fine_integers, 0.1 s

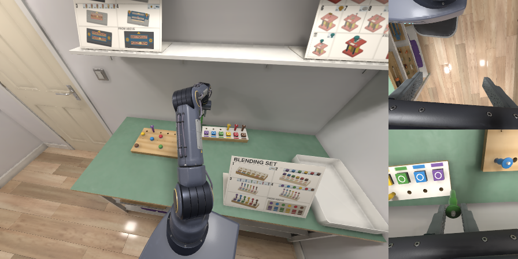R 237 -774 1006, 5 -13 -99, 95 30 0, 26. L 278 208 1109, 0 0 -100, 0 100 0, 110. Base. Head -67 46. Camera 3 -76 1606, 27 -64 -72, -92 -39 0
23657,-77435,100628,17861,24393,-1214,2643,27847,20837,110900,0,-31395,9,11000,0,0,0,-11706,7970

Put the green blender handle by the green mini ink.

18788,-79964,100102,17863,24382,-1237,1631,27837,20825,110904,0,-31407,15,11000,2,0,0,-11693,7968
